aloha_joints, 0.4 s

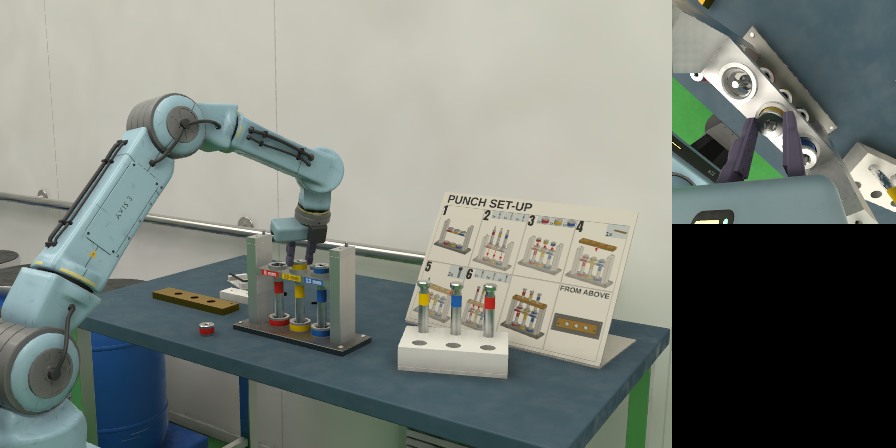R joints -3 37 -15 78 11 74 77, 671 -8 160, 17 30 -94, 86 -51 -1, 29. Torso joints 377. Base. Camera -463 -901 497, 80 58 -18, 59 -81 0
[-0.046, 0.639, -0.270, 1.357, 0.196, 1.296, 1.336, 0.40, 0.377, 0.000, 0.000, 0.000]

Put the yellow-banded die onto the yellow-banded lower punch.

[-0.046, 0.639, -0.269, 1.359, 0.198, 1.292, 1.336, 0.62, 0.377, 0.000, 0.000, 0.000]
